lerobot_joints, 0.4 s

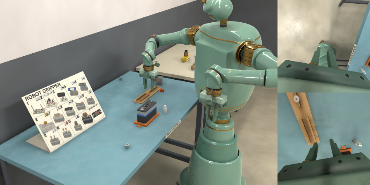R joints 66 62 -75 123 107 -107 59, 373 -270 107, 0 0 -100, -56 83 0, 39. L joints 99 77 -98 126 121 -104 -74, 364 340 187, 1 0 -100, 41 -91 0, 23. Torso joints 381. Base. Camera 1147 1261 845, -38 -83 -41, -91 42 -2
{"right_j1.pos": 66.0, "right_j2.pos": 62.1, "right_j3.pos": -75.2, "right_j4.pos": 123.2, "right_j5.pos": 107.0, "right_j6.pos": -106.8, "right_j7.pos": 59.4, "right_grip.pos": 36, "left_j1.pos": 99.5, "left_j2.pos": 76.6, "left_j3.pos": -98.2, "left_j4.pos": 125.6, "left_j5.pos": 120.9, "left_j6.pos": -103.8, "left_j7.pos": -74.3, "left_grip.pos": 21, "t1.pos": 380.9, "forward.pos": 0.0, "left.pos": 0.0, "turn_left.pos": 0.0}

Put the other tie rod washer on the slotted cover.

{"right_j1.pos": 56.6, "right_j2.pos": 80.3, "right_j3.pos": -73.7, "right_j4.pos": 129.3, "right_j5.pos": 99.2, "right_j6.pos": -93.4, "right_j7.pos": 43.8, "right_grip.pos": 36, "left_j1.pos": 99.5, "left_j2.pos": 76.5, "left_j3.pos": -98.2, "left_j4.pos": 125.7, "left_j5.pos": 120.9, "left_j6.pos": -103.9, "left_j7.pos": -74.2, "left_grip.pos": 21, "t1.pos": 380.9, "forward.pos": -0.1, "left.pos": -0.2, "turn_left.pos": 0.0}
